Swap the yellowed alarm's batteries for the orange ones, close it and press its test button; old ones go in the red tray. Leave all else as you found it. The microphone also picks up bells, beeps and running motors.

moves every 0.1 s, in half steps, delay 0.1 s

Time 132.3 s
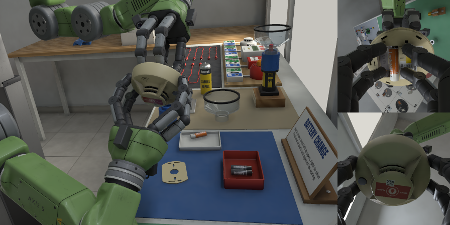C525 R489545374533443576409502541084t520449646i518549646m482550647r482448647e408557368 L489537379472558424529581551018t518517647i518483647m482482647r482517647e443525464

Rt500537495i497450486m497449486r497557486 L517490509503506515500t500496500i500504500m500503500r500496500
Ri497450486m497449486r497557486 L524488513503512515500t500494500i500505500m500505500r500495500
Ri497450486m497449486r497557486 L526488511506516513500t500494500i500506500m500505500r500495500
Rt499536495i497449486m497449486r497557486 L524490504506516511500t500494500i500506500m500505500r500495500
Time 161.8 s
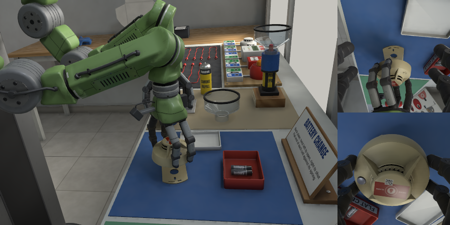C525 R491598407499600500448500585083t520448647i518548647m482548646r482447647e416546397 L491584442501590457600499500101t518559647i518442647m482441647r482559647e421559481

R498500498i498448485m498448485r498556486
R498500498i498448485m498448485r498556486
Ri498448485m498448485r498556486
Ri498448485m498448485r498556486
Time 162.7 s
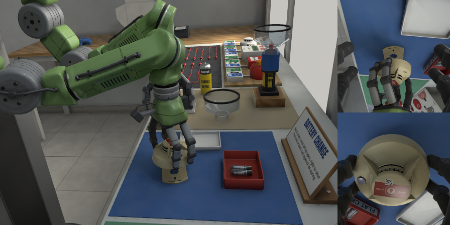C525 R491600406499600500448500585083t520448647i518548647m482548646r482447647e416546397 L491584442501590457600499500101t518559647i518442647m482441647r482559647e421559481

R496534499i499448485m499448485r499556486
R498530500500500500500i499448485m499448485r499556486
R498522500i499448485m499448485r499556486
R496516499i499448485m499448485r499556486
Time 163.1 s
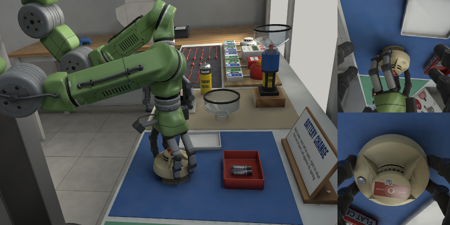C525 R491607406499600499448500585083t520448647i518548647m482548646r482447647e415548397 L491584442501590457600499500101t518559647i518442647m482441647r482559647e421559481

R496510499i499448485m499448485r499556486
R498506498i499448485m499448485r499556486
R499502496i499448485m499448485r499556486
R498502498i499448485m499448485r499556486
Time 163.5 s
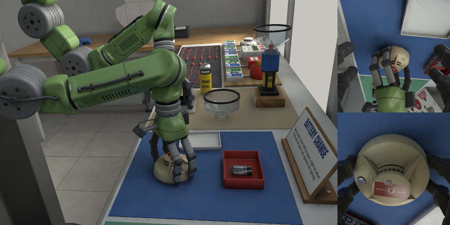C525 R491610406499600499448500585083t521448647i518548647m482548646r482447647e415549397 L491584442501590457600499500101t518559647i518442647m482441647r482559647e421559481

Ri499448485m499448485r499556486
R498500502i499449486m499448486r499556486
R497502506i499448485m499448485r499556486
R497504506i499448485m499448485r499556486
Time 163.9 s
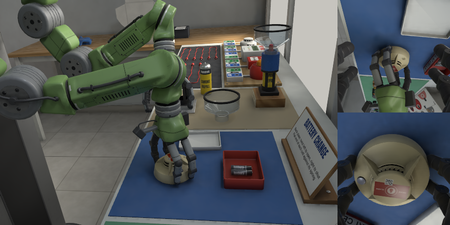C525 R491610406499600499448501585083t521448647i518548647m482548646r482447647e415549397 L491584442501590457600499500101t518559647i518442647m482441647r482559647e421559481

R498506502i499448485m499448485r499556486
R496510499500502502500i499448485m499448485r499556486
R496516499500506502500i499449486m499448486r499556486
R496522499502516500500
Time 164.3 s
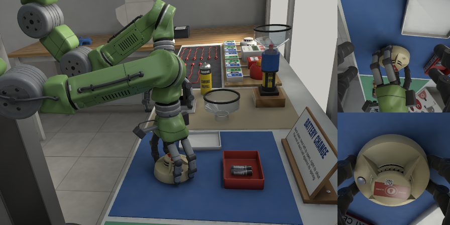C525 R491610406499600498449501586083t521448647i518548646m482548646r482447647e415549397 L491584442501590457600499500101t518559647i518442647m482441647r482559647e421559481

R496526499502526500500
R498526500500532502500
R498526500499536504500
R498526500502538502500
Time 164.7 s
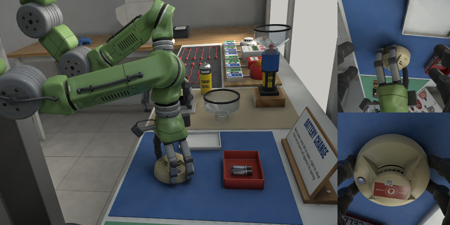C525 R491610406500600499467501594084t521448646i518548646m482548646r482447646e416549397 L490584442501590457600499500101t518559647i518442647m482441647r482559647e421559481

R498526498502536502500
R498526498500536502500
R498526498500538502500
R498526498502534502500
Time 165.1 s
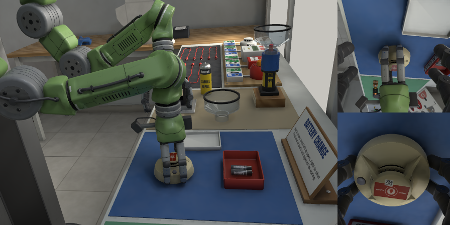C525 R491610406500600499494501600084t521448646i518548646m482548646r482447646e416550397 L490584442501590457600499500101t518559647i518442647m482441647r482559647e421559481

R496526497502528502500
R494518497500518502500
R492506499
R492494499502500502500
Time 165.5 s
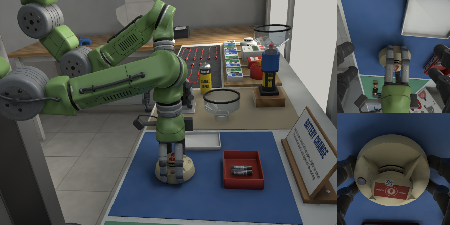C525 R492610407499600499509501600083t520448646i518548646m482549646r482447647e416550397 L491584442501590457600499500101t518559647i518442647m482441647r482559647e421559481

R494482499502494502500
R494468499500486500500
R496460499500480498500
R496472501500486500500
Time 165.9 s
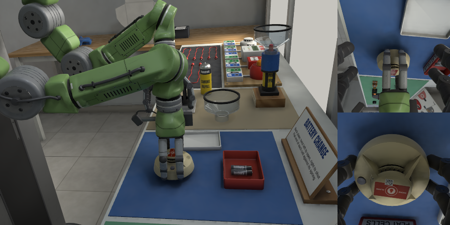C525 R491606406498600500502500600083t521448646i518548647m482548646r482447647e416549397 L491584442501590457600499500101t518559647i518442647m482441647r482559647e421559481

R498488500
hold
hold
R498512498500494500500
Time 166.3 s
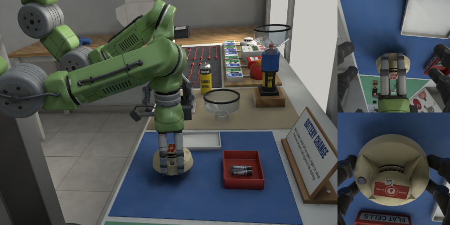C525 R491604406498600499498500600083t521448646i518548647m482548646r482447647e416548397 L491584442501590457600499500101t518559647i518442647m482441647r482559647e421559481

R496524499500488500500
R496526499
R498520500
R498512500
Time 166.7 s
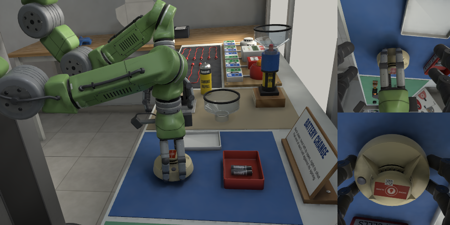C525 R491609406498600499492501600083t521448646i518548647m482548646r482447647e416549397 L491584442501590457600499500101t518559647i518442647m482441647r482559647e421559481

R498508500t498528498i500460493m500460493r500544493
Rt499509501i500486500m500486500r500515501
Rt500499500i500500501m500500501r500499500
Ri500501500m500501500r500499500
Rt500499500i500501500m500501500r500499500
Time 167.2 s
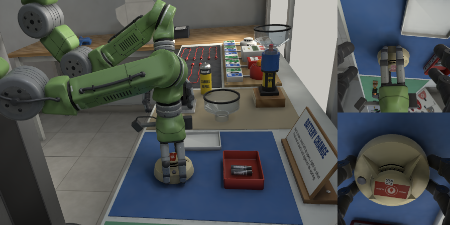C525 R491610406498600499492501600087t520446647i518550647m482550647r482445647e416550397 L491584442501590457600499500101t518559647i518442647m482441647r482559647e421559481

Rt500498500i500501500m500501500r500499501
Rt500495500i500506500m500506500r500495501
Rt499492500i500511500m500511500r500492500
Rt499495500i500509500m500508500r500494500
Rt498499500i500504500m500503500r500499500
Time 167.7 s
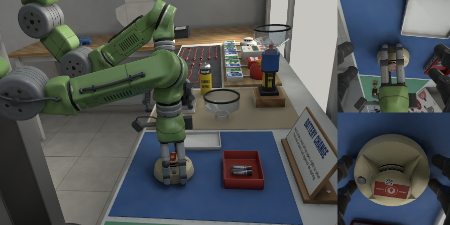C525 R491610406498600499492500600103t520439647i518558647m482559647r482438647e416550397 L491584442501590457600499500101t518559647i518442647m482441647r482559647e421559481

Rt499501500r500502500
R496490499r500503500
R496480499
R496472501
